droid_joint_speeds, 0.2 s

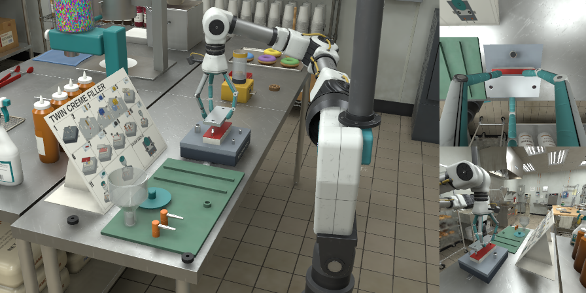R joints 118 87 -97 103 -85 106 -36, 405 -463 134, 0 1 -100, -61 -79 -1, 65, tips 0 -35 198, 30 15 198, -42 23 200. Torso joints 320. Base. Camera 102 1039 808, 16 -87 -46, -98 -20 2

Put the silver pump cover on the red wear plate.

[-0.03, 0.01, 0.00, 0.02, -0.01, -0.03, 0.00, 0.72, 0.000, 0.000, 0.000, 0.000, 0.000, 0.000, 0.000, 0.000, 0.000, 0.000, 0.000, 0.000, 0.00]
